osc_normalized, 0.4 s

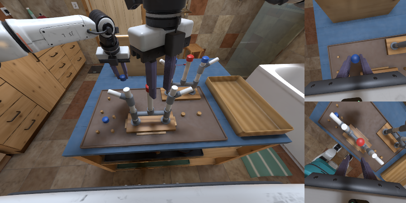R 375 -33 328, -2 -2 -100, 58 -81 1, 45. L 621 147 205, 26 0 -96, 2 -100 0, 34. Base. Head -2 50. Camera 147 -2 545, 64 -2 -77, -3 -100 0

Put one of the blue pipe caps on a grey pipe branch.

[-0.273, -0.519, -0.026, 0.014, -0.023, -0.306, 0.30, -0.298, -0.401, 0.302, 0.000, 0.000, 0.000, 1.00, 0.000, 0.000, 0.000, 0.000, 0.000]
